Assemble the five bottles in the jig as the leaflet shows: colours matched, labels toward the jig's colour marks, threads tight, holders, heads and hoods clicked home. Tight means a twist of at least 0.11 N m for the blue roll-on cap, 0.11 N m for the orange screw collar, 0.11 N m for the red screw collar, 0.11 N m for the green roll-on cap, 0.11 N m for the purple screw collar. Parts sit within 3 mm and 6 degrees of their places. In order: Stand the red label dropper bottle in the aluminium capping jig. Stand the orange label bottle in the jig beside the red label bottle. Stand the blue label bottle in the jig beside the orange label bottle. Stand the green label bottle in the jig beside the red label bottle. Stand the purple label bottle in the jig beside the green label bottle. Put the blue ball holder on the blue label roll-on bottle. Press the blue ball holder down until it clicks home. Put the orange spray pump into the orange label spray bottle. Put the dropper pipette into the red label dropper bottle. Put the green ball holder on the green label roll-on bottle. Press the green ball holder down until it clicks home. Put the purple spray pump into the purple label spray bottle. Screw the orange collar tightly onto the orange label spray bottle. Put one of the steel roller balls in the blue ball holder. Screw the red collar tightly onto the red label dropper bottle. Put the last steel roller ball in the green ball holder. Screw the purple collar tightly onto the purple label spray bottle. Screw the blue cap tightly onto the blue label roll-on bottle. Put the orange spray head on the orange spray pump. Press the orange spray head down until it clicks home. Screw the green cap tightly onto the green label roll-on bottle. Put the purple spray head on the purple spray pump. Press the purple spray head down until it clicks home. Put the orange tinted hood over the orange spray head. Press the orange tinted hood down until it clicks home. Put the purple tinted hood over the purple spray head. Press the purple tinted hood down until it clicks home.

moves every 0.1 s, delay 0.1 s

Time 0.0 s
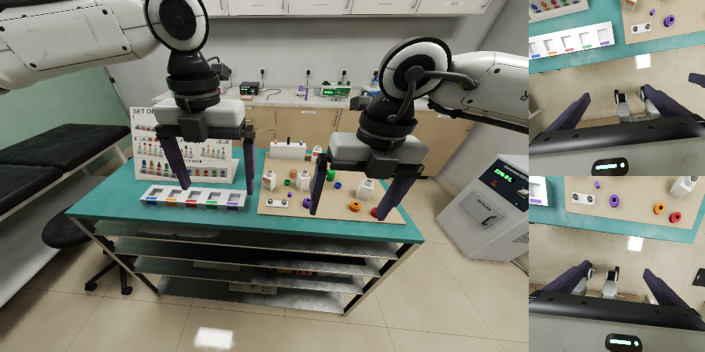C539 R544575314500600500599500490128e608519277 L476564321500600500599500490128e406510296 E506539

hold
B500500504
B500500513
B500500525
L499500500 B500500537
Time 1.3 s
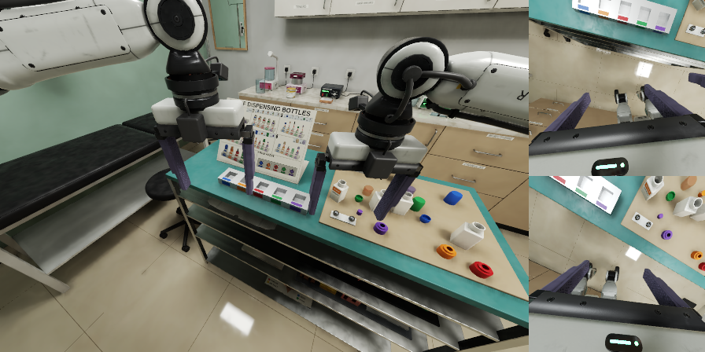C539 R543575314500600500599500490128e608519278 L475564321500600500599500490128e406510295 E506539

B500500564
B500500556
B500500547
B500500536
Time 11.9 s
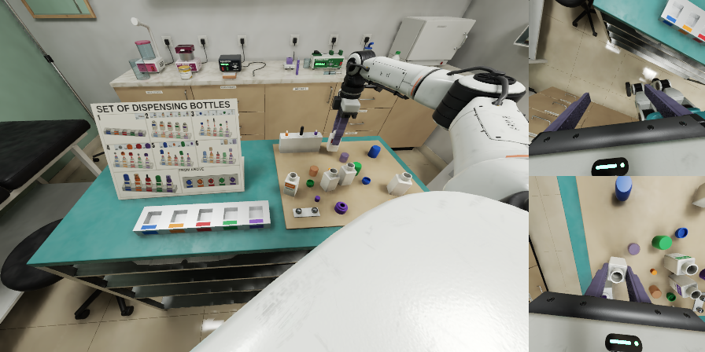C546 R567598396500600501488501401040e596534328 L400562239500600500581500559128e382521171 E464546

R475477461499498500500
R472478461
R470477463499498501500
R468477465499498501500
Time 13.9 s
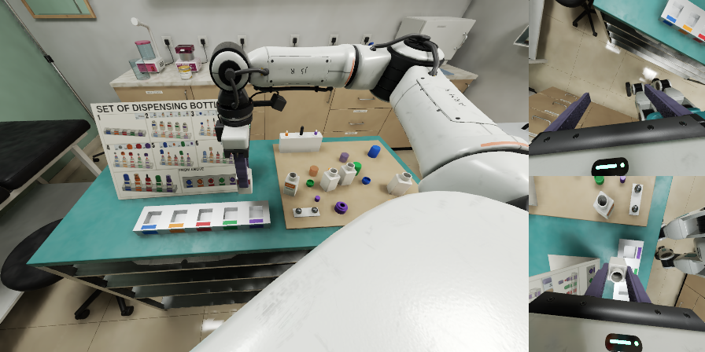C546 R479591331501600500503500400040e556525340 L400562239500600500581500559128e382521171 E464546

R455515481500498501500
R455515482500498501500
R458514484500498501500
R468510489
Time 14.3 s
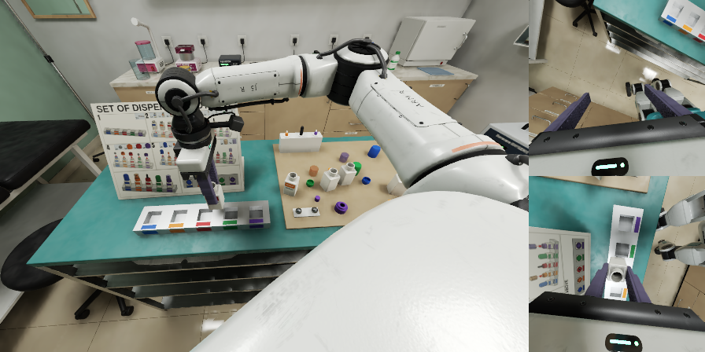C546 R462597324501600499506499400040e535526339 L400562239500600500581500559128e382521171 E464546

R480506493500499501500
R491503497
hold
R500500500500500500500
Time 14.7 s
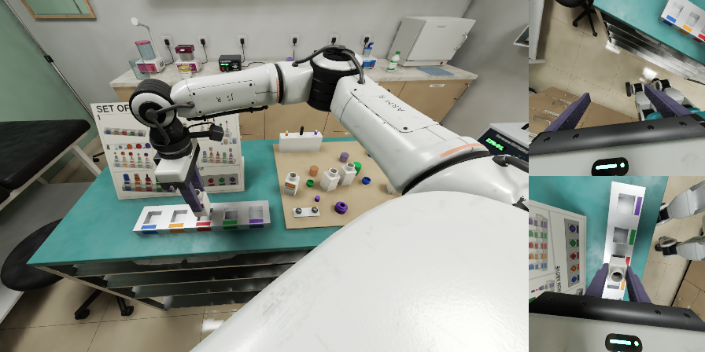C546 R456598322500600499507500400040e530527338 L400562239500600500581500559128e382521171 E464546

hold
hold
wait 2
R501506500
R501512499501500500500
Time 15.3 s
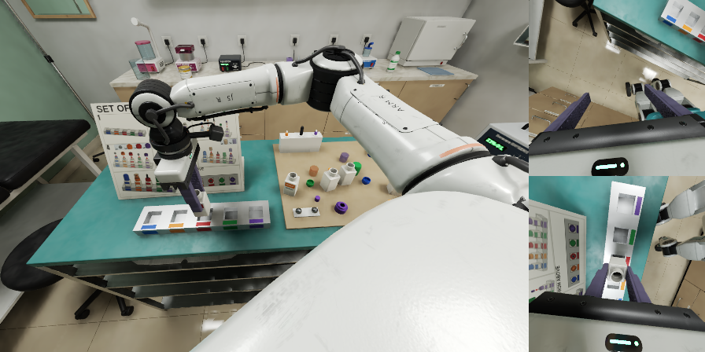C546 R456599322500600500507500400040e530528338 L400562239500600500581500559128e382521171 E464546

R501516499
R500517500
R500516500
R500513500
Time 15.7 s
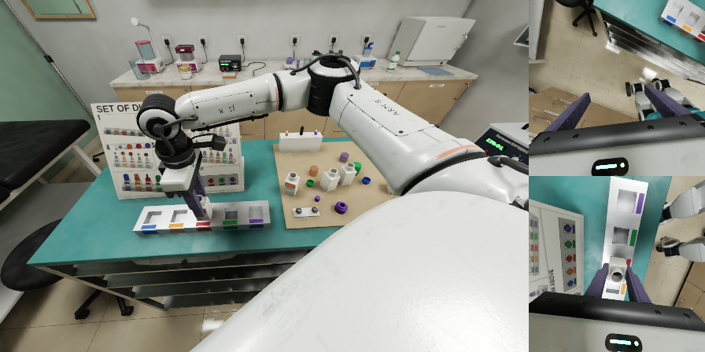C546 R457606322500600500507500400040e530531338 L400562239500600500581500559128e382521171 E464546

R500507500
hold
hold
R500500500500500500513
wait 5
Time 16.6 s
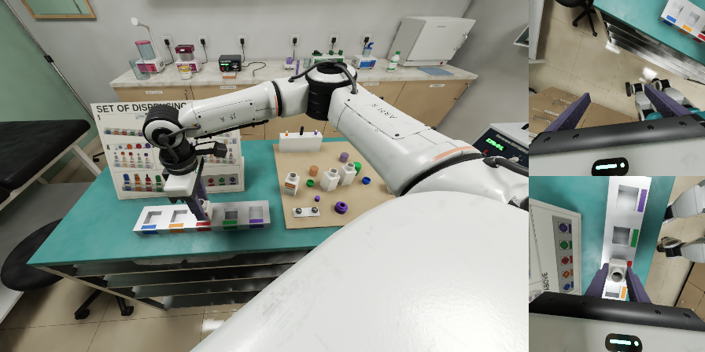C546 R457608322500600500507500400040e530532338 L400562239500600500581500559128e382521171 E464546

hold
hold
hold
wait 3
R502493500500499500500
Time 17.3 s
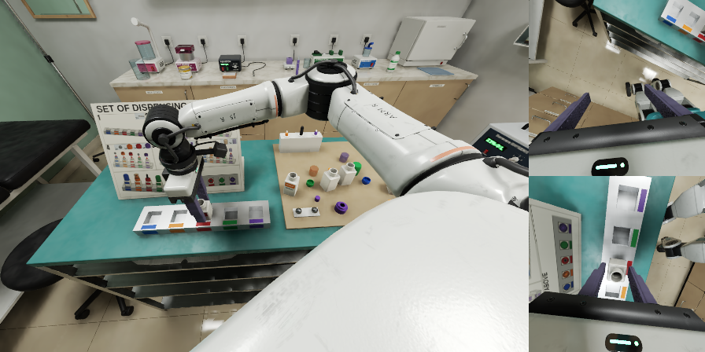C546 R457608322500600500507500400053e530532338 L400562239500600500581500559128e382521171 E464546

R506485501499498500500
R515477502499494500500
R525473504500489500500
R533480506500486500500
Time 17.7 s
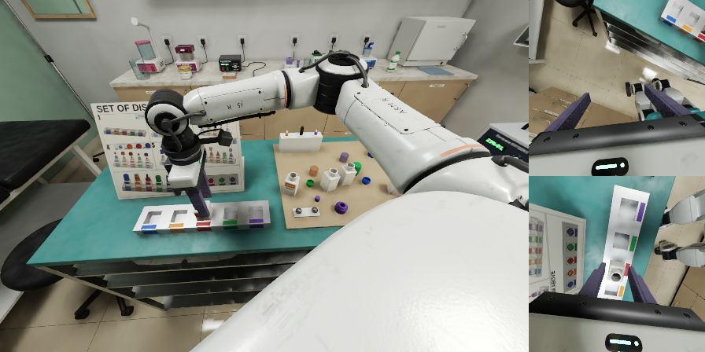C546 R463599323500600500516500401053e537528339 L400562239500600500581500559128e382521171 E464546

R538491507500484499500e536493504
R540497508500482499500
R540497509500482499500
R540497510499483499500 L500499500
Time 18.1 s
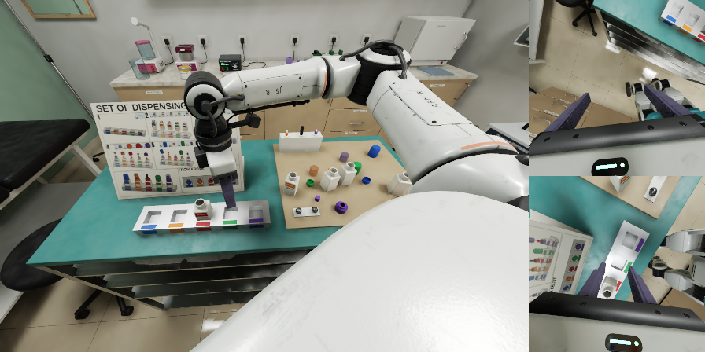C546 R480596327500600500541500409053e554526341 L400562239500600500581500559128e382521171 E464546

R540497511499483499500
R539498512500483500500
R538498514500483500500
R537498516500482499500
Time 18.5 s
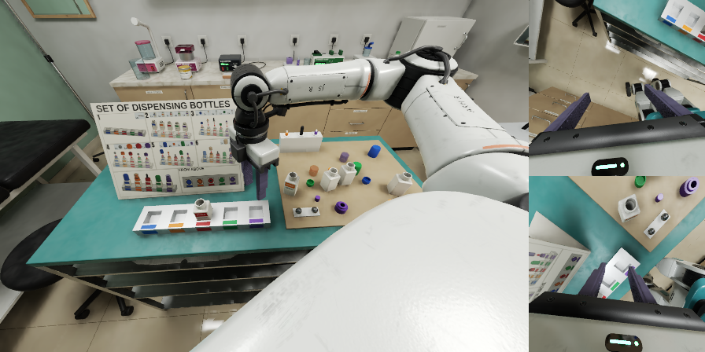C546 R498595332499600500564500423053e573528338 L400561239500600500581500559128e382521171 E464546

R536498517500482499500
R535499519500483499500
R534500521500483499500e531501486
R531501523500483499500
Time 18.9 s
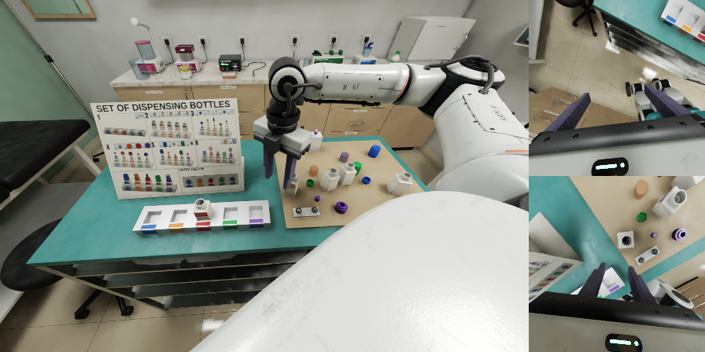C546 R513594341500600500582500443053e588530332 L400562239500600500581500559128e382521171 E464546

R527501523500484500500
R519501518500488500500
R512500512500493499500
R505500505501497499500
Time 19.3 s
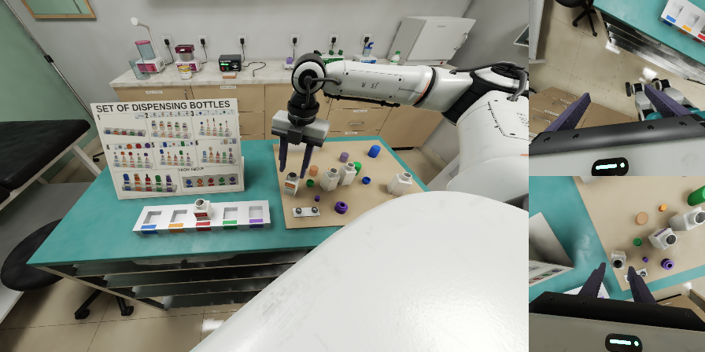C546 R522595348500600499591500459053e594532329 L400562239500600500581500559128e382521171 E464546

hold
R500500500500500500500
hold
hold
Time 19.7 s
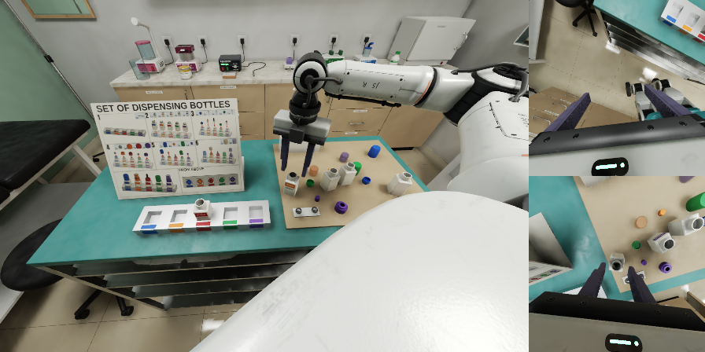C546 R522595349500600500591500459053e595532329 L400562239500600500581500559128e382521171 E464546

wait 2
R500507500
R500516501
R500524501
R500528500
